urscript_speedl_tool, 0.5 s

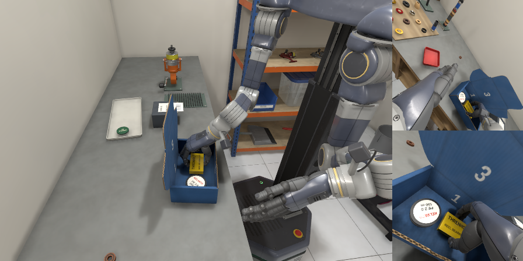R 7 589 565, 0 100 0, -100 0 3, 45, tips 15 16 124, 23 77 125, 7 77 125, -10 42 56, -22 41 51. L 161 400 347, -60 25 76, 60 -48 63, 29, tips 55 -104 74, 27 -143 97, 4 -153 102, -18 -144 97, -40 -123 85. Base. Camera 616, 1 61 79, 100 -1 0

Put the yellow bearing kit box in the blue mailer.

speedl(in_tool([-0.001, 0.000, 0.012, 0.00, 0.00, 0.00]), a=5) # right
rq_move(172) # right
set_thumb([-0.002, -0.018, 0.004]) # right
set_index([0.001, 0.009, 0.002]) # right
set_middle([0.000, 0.009, 0.003]) # right
set_ring([0.000, 0.000, 0.000]) # right
set_little([0.000, 0.000, 0.000]) # right
speedl(in_tool([0.000, 0.000, 0.000, 0.00, 0.00, 0.00]), a=5) # left
rq_move(178) # left
set_thumb([0.000, 0.000, 0.000]) # left
set_index([0.000, 0.000, 0.000]) # left
set_middle([0.000, 0.000, 0.000]) # left
set_ring([0.000, 0.000, 0.000]) # left
set_little([0.000, 0.000, 0.000]) # left
set_base([0.000, 0.000, 0.000])
